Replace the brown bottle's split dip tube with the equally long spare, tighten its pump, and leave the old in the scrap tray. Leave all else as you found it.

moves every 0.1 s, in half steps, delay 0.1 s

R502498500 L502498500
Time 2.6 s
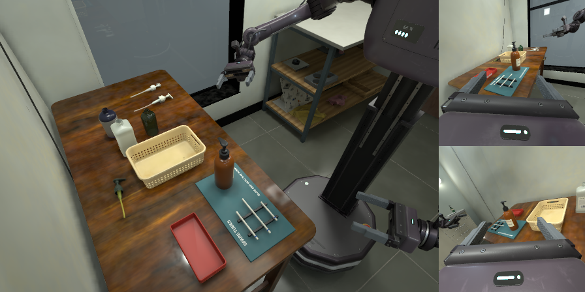C547 R512637462468506405410530532110e599585520 L586647336413507549550521584110e696579309

R502494500
R502490500
R502486500
R502482500
R502484500 L502500500
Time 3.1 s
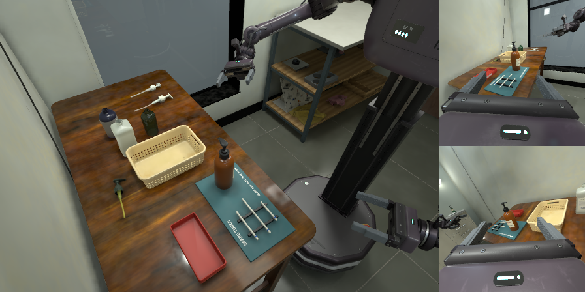C547 R512635462468507405410530532110e600585520 L586647336413507549550521584110e696579309

hold
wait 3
R504498501
hold
R504498501
hold
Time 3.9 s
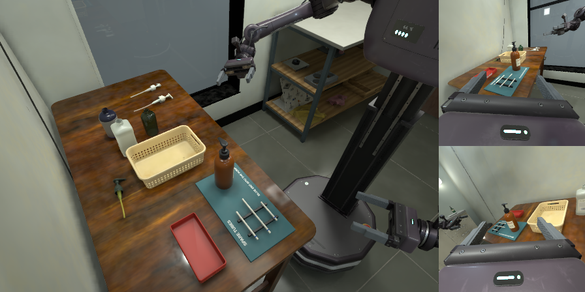C547 R512633462468507405410530532110e601584520 L586647336413507549550521584110e696579309

hold
B500499500
B503493500
B508481500
B514468500
B518458500
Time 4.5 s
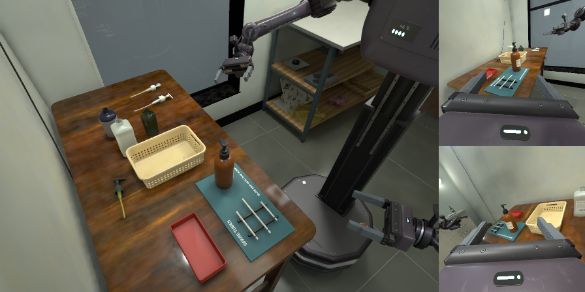C547 R509632464468507405410529532110e597584522 L582647338413506549549521584110e693579310

B521451500
B522447500
B523446500
B522448500
B520453500
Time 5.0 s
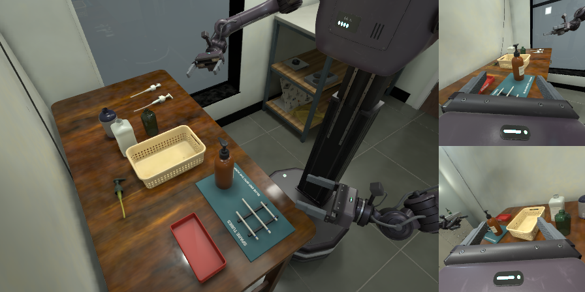C547 R479634478468506405410530532110e571584535 L553647352413507549550521584110e666579323

B517460500
B513470500
B508482500
hold
hold
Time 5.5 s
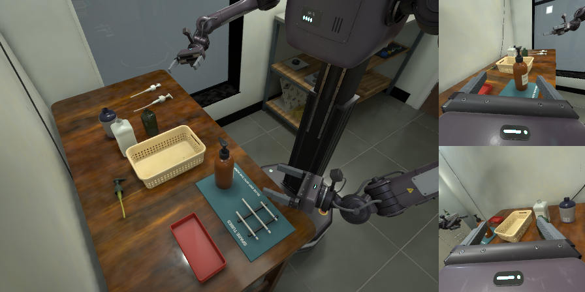C547 R462634487468506405410530532110e552584544 L535647361413507549550521584110e647579333

hold
hold
hold
hold
hold
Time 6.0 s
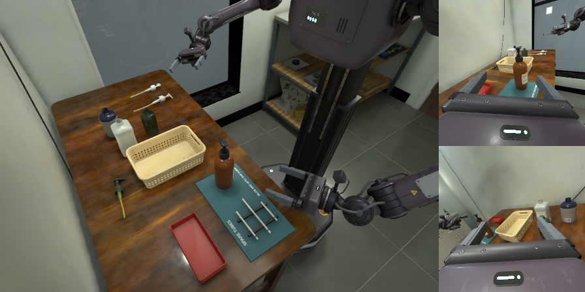C547 R463633486468507405410530532110e552584544 L537647360413507549550521584110e647579333

hold
hold
hold
R508498489502500500490 L497494504496502497466
R514500476504500503500 L491486509491504492500
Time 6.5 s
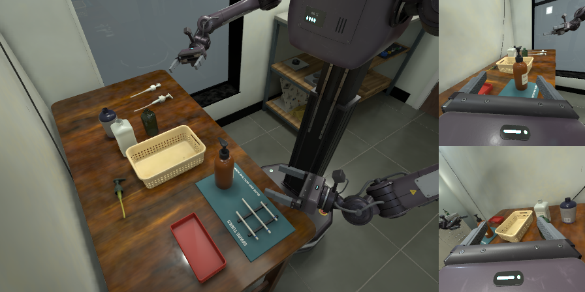C547 R463633486468507405410530532110e552584544 L537647360413507550550521584110e647579333

R527500458505500505500 L485478516484506487500
R538500437507498505500 L480470523479510482500
R549502421509498506500 L475462528474514475500
R552502413509498506500 L471458532470514473500
R555500410509498506500e549514475 L469454531468516473500
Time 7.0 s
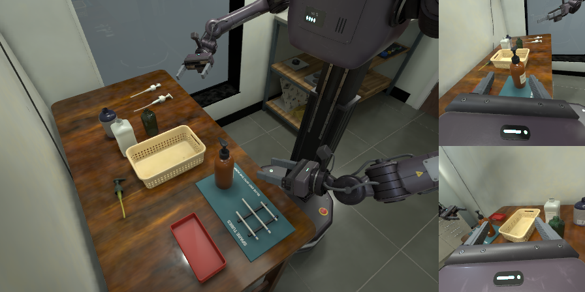C547 R473634469469512406409524533100e561586541 L530639366421531553561527574076e647570329

R555500410511498506500e547514473 L471454532468516473500
R555502408511498508500 L471454532468516473500
R555502410511498508500 L471454532468516473500
R555502410511498506500 L471454530468514471500
R555502410511498506500 L471454528466514470500
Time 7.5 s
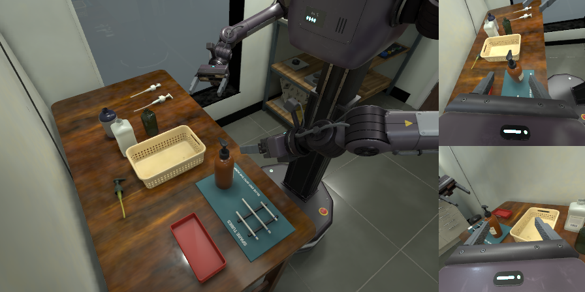C547 R488634443469520407407514534100e573589535 L521626375442565549578529555076e635564323

R553502411511498508500e525518470 L471452530466516472500
R553502411509498508500 L471450528468516473500
R555500412509498506500 L474452526468514471500
R552500413511498506500e476508508 L474452526468514473500e359416530
R544500426509498506500e419500548 L473450528468516473500e368390550
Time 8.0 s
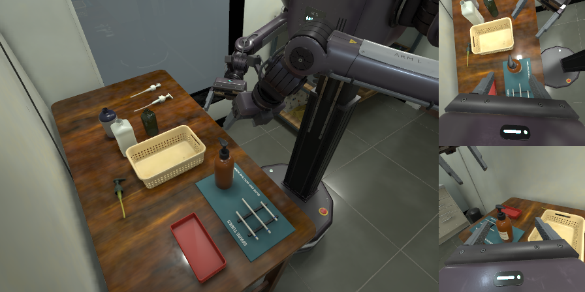C547 R502635417469527409406505533100e580593527 L513613382469590531592520535076e601554322

R537502445507498505500e394500552 L471448528466516472500e379382570
R523502467e414504531 L474450526468514473500e397386587
R515502484502500500500e445504513 L476454522471512477500e420396594
R511500492502500500500e473504504 L485462518479510482500e444418586
L492472511486506488500e465444567
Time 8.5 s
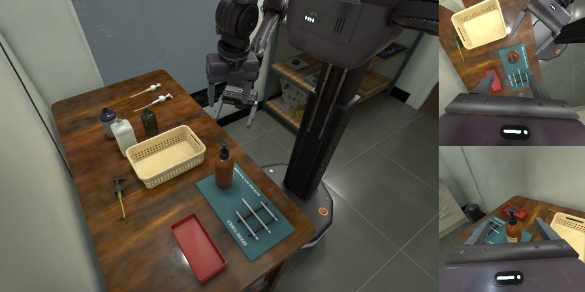C547 R509636406469531410405500533100e560594536 L505600388495600505598504519076e570524341

L497484504493504495500e482472538
hold
L502500498500500500500
hold
L504500501
